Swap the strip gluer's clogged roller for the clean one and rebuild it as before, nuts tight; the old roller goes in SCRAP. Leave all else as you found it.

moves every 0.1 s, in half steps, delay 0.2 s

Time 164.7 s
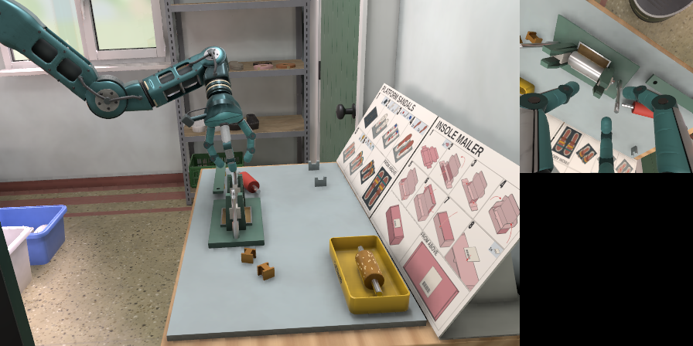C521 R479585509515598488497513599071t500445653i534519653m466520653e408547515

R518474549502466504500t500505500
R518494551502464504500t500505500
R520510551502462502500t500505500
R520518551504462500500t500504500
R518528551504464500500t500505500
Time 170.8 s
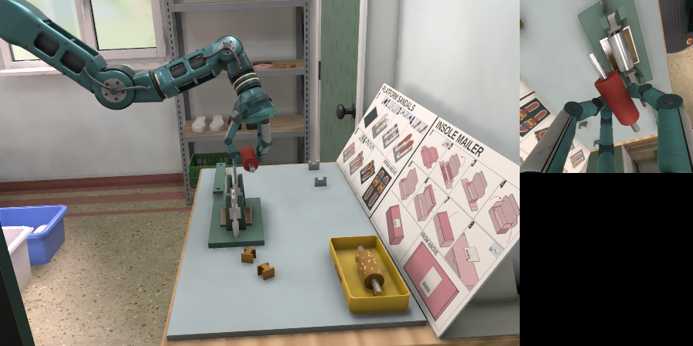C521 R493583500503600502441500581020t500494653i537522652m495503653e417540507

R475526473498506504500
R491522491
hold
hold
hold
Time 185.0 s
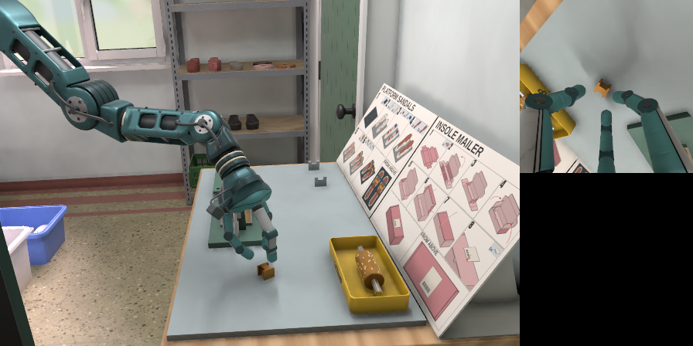C521 R493607439521597491451518585038t500456652i515509654m482511655e411543480

Rm502499499
hold
hold
R500518500502502500500
R500536502502504500500
R500540502
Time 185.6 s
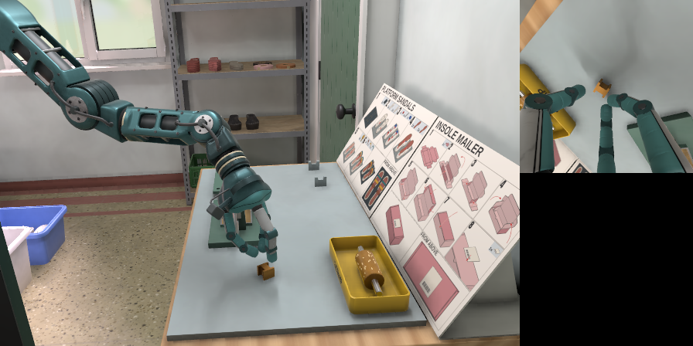C521 R493607439521597491451518585026t500456652i509505652m491505652e411543480

R502532502
R500518500
hold
hold
R500500500
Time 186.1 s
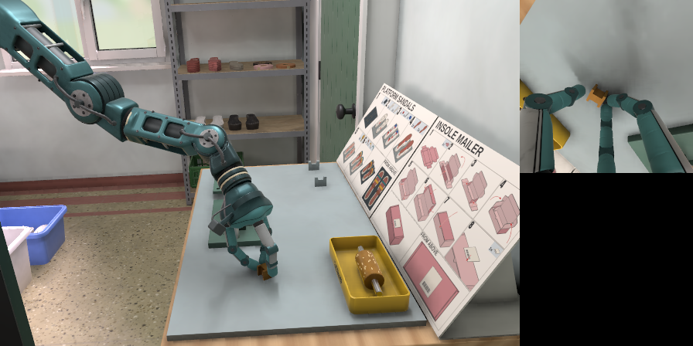C521 R494615440520598492452517586026t500456652i509505652m491505652e414540479

hold
hold
R500500498t500502500i498499500m502499500
Rt500504500i496498500m504498500
R500500496i496497500
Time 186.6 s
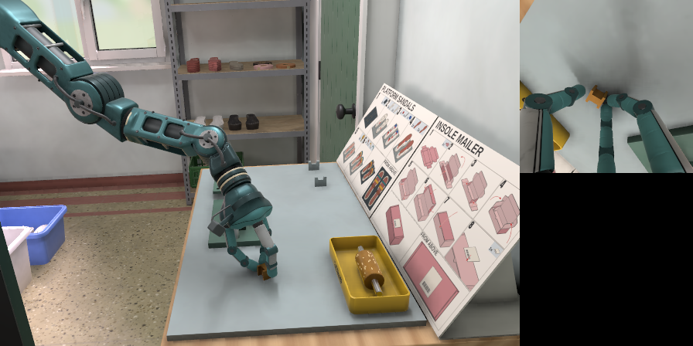C521 R494615439521598492452517586026t500456652i509505652m491505652e414540479

R502500496500498500500t500504500i496498500m504498500
Rt500504500
Rt500504500
Rt500504501
Rt500504500
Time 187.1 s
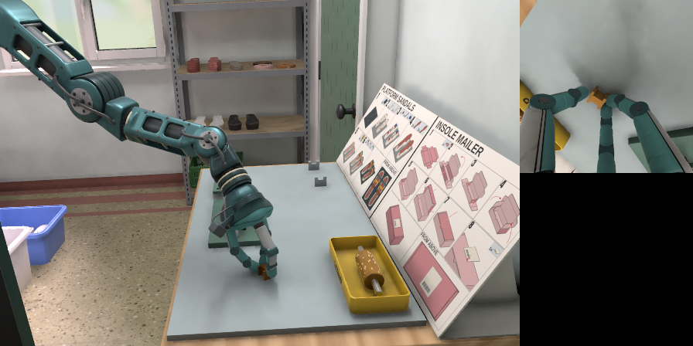C521 R494615439521598492452517586019t500461652i507504654m493504654e415539479

Rt500505500
Rt500503499i493496496m507496496
Rt500508497i486492491m514492491
R500494500t500513495i480488486m520489486
R500472502t500514496i479488486m520488486
R501446508500502500500t500513496
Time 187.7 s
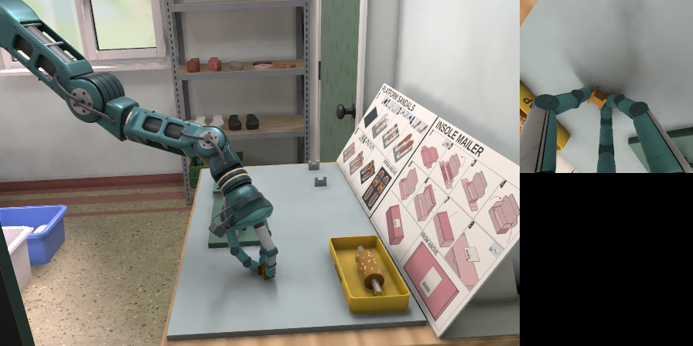C521 R494615439521598492452517586015t500466652i506504653m494503653e415539479

R500422530500506500500
R501410555500510500500
R499416578500514500500
R497428592500518502500
R496442600502520502500
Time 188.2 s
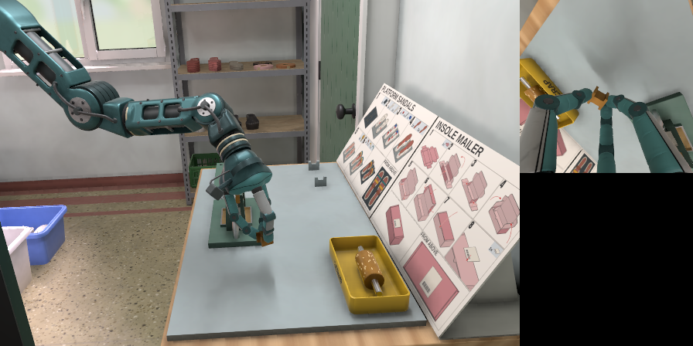C521 R494598446521597491456517588014t500467652i506503653m494503653e411544483

R493450604502522502500
R487458609500522500500
R481464610500522500500
R474474612500524502500
R470480611500524502500
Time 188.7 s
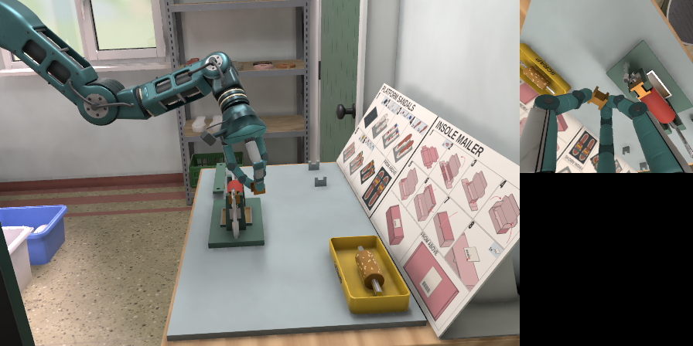C521 R492584473518598488473517595014t500467652i506503653m494503653e412546497

R466490613500524500500
R463498606500524500500
R463516588500522500500
R470530567500516500500
R482532536500510500500
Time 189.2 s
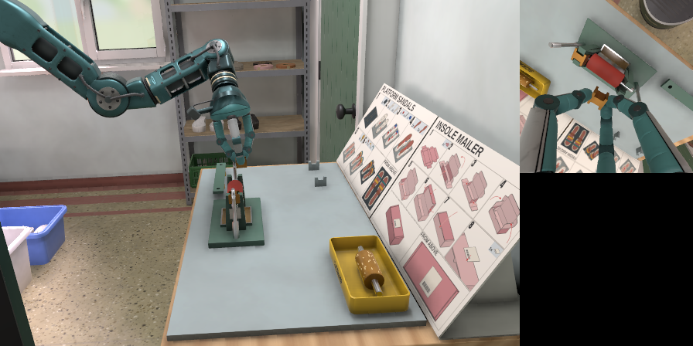C521 R483581501515598484493517598014t500467652i506503653m494503653e411545512

R494524513
R500514500
hold
hold
hold
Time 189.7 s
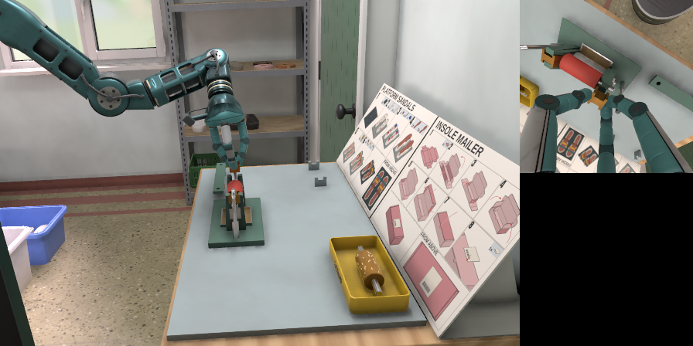C521 R480587508515597483500517598014t500467652i506503653m494503653e409546516

R498506500506498503500
R496512500508496503500
R496516498506496503500
R498516498
hold
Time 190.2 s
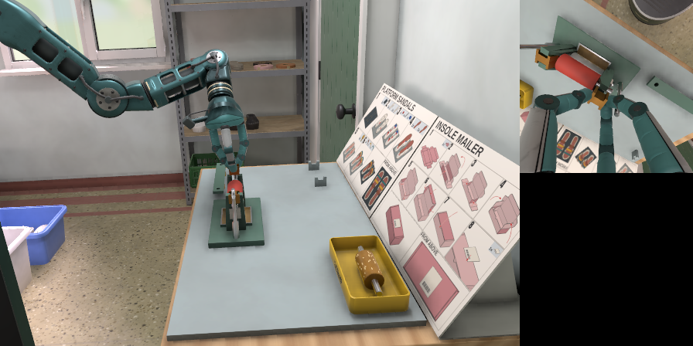C521 R479589508513598487498514599014t500467652i506503653m494503653e409546515

hold
hold
R500506502
R500514500
R500516500
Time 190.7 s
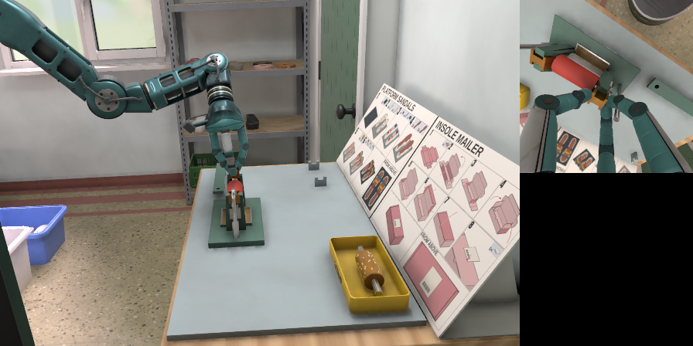C521 R479591508513598487497513599014t500467652i506503653m494503653e408547515

R500514500
hold
hold
hold
R500502500t500511497i482489488m518489488
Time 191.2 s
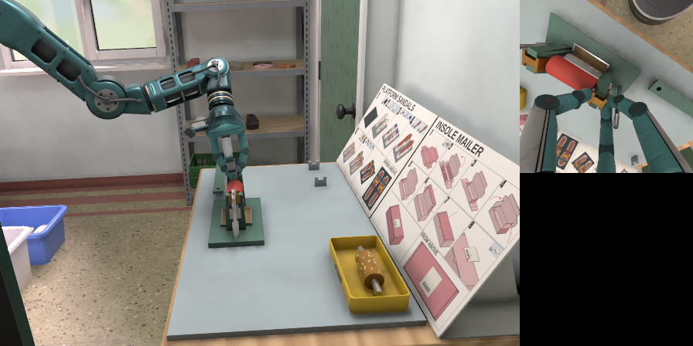C521 R479594508513598487497514599014t500467652i506503653m494503653e408547515

Rt500505499i491495495m509495495
Rt500499500i501500500m499500500
Rt500499500
Rt500498500i501501500m499501500
R500498498t500498500i501501499m499501499
R500480498t500496500i503502499m497502499
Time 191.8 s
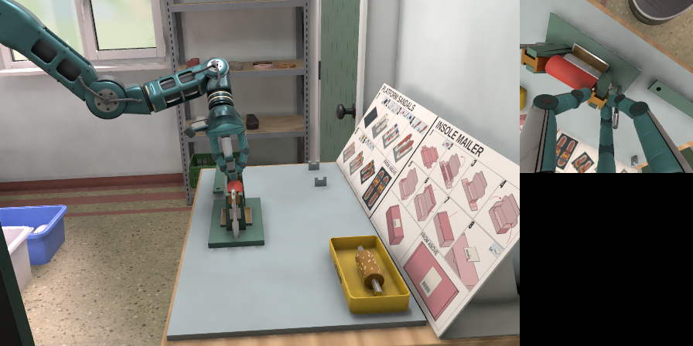C521 R479594508513598487497514599018t500465652i507504654m493504654e408547515

R500458500t500489500i511507499m488507499
R499438512502496500500t500485500i520512499m479512499
R495436528502490504500t500483501i526515500m474515500
R491454557501482508500t500490501
R486480585503474510500t500497501i512507500
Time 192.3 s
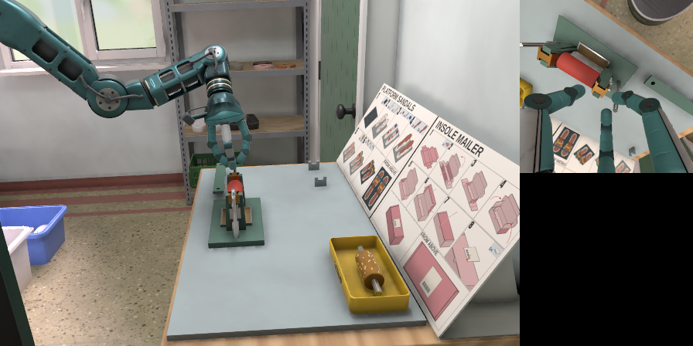C521 R479585509513598488495513599046t500452652i520512653m480512652e409546515

R484506599505468511500t500502500
R482524599507466513500t500504500
R482538597507466511500t500504500
R483548593507468509500t500504500
R485558587507470509500t500505500
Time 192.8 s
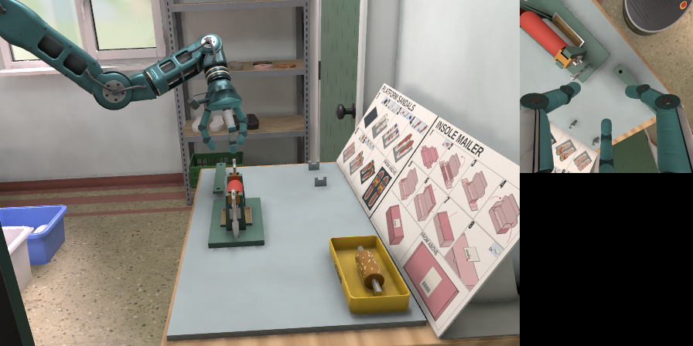C521 R475584532506600494469508595073t500448653i536521653m464521653e408544524

R486562579507474509500t500505500
R491562559505480505500t500505500
R493558537504488502500t500505500
R496544518504494500500t500504500
R500528504
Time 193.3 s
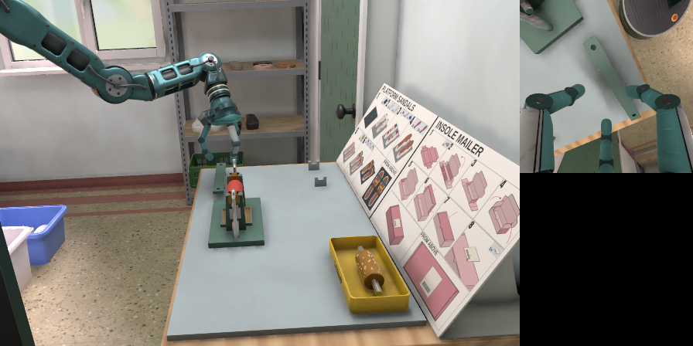C521 R471599552500600499448501585069t500455653i536521653m464521653e406542532

R500514498
hold
hold
hold
Rt500523500i506503500m515491501
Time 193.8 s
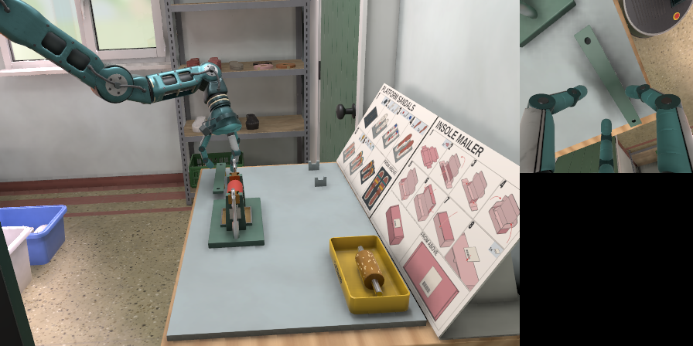C521 R471604553500600500447499584067t500458653i536521653m464521653e406542532

Rt500520502m511494503
Rt500521501m512493503
Rt500516499m514492500
Rm517490497
hold
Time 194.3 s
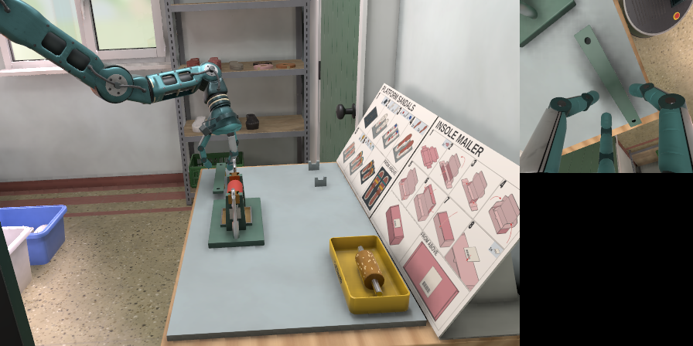C521 R471604553500600500447500585047t500480654i541524653m475514656e406542532

hold
hold
hold
R500522500
R500542500498502500500
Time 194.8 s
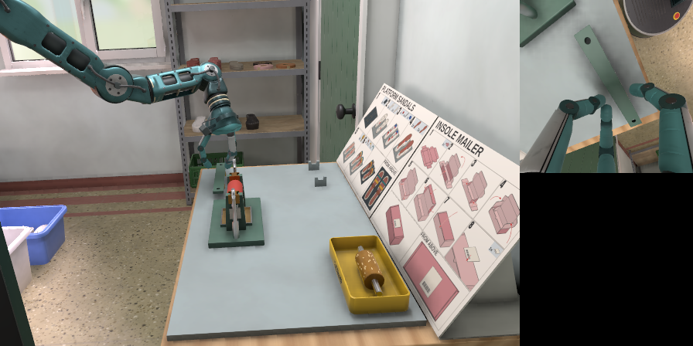C521 R471604553500600500447500585029t500490653i541524653m491505653e406542532

R500548500
R502538500
R500524500
hold
hold
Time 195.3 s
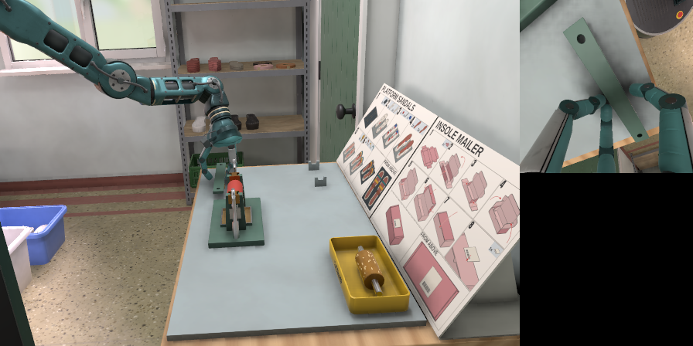C521 R471614553499600499447500585029t500490653i542524653m491505653e408539534

hold
R498500498t500503500i497498500m503498500
R498500498t500506500i495497500m505497500
R496500498
Ri495497499
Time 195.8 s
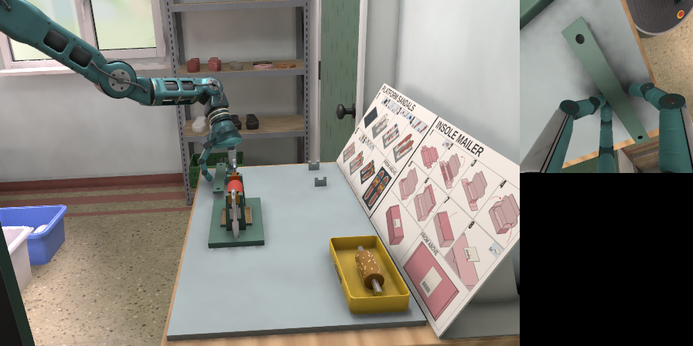C521 R471614553500600499447500585027t500491653i541523653m492505653e408539534

R496500498i495497500
Ri495497500
hold
R500500500t500504498i499499500m504498498
Rt500514492i485491495m517490489
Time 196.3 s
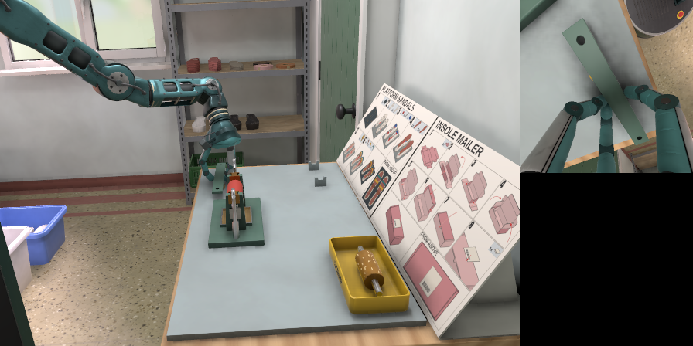C521 R470614552500600499447500585020t500493654i534520653m493504654e407541533

Rt500525484i471483487m529483476
Rt500531477i462478479m537479464
R500494500i464479480m536479465
R500472500
R502444498
R509412495
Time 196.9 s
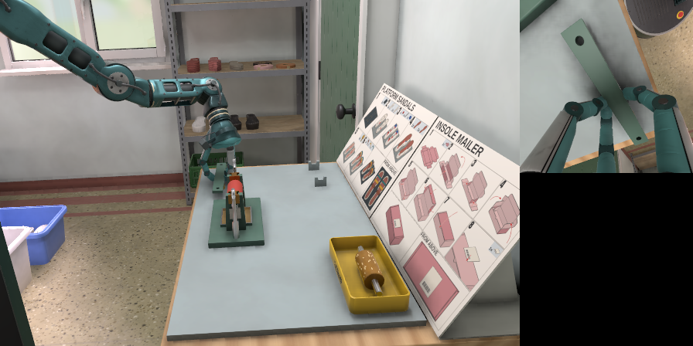C521 R470614552500600499447500585015t500495653i531518652m494503653e407541533

R514392488
R525388477
R534394466
R544406453
R550416440
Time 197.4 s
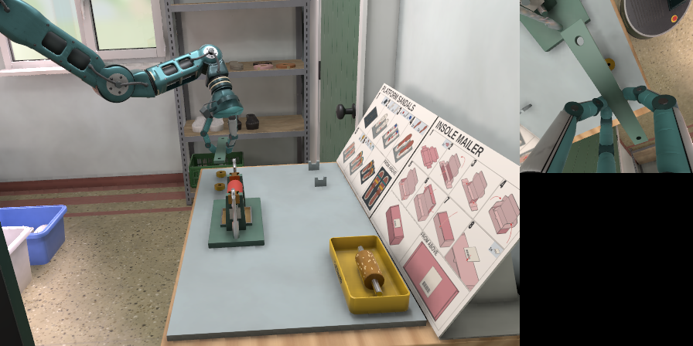C521 R474590549500600500447500585015t500495653i531518652m494503653e407541531

R552432424
R549446409
R539464398
R529478391
R516494387
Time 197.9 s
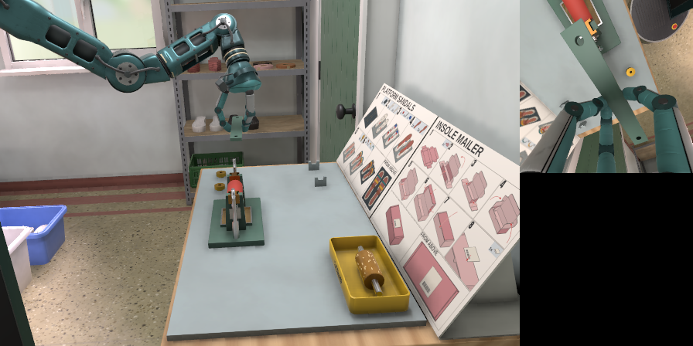C521 R487572530500600500447500585015t500495653i531518652m494503653e417534525

R504504388
R487518390
R478528397
R474542416
R477546439
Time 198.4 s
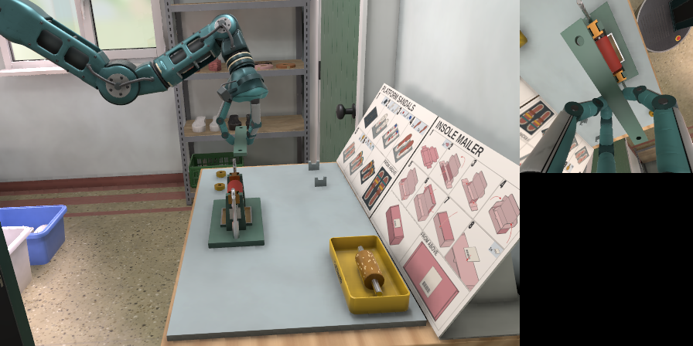C521 R488573501500600500447500585015t500495653i531518652m494503653e419538509

R486540468
R495526489
R500512502
hold
hold
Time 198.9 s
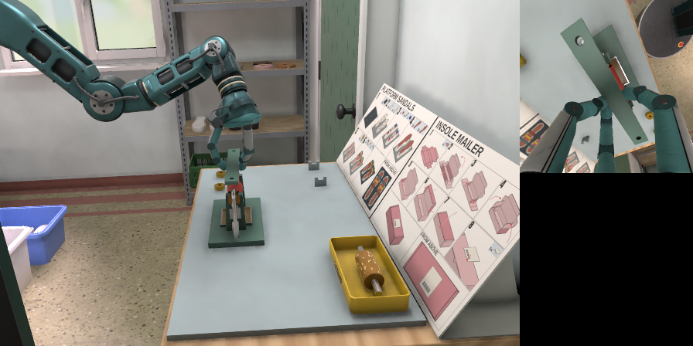C521 R484583490500600500447500585015t500495653i531518652m494503653e412545502

hold
R500502500
R500510500
R498514500
R498516500
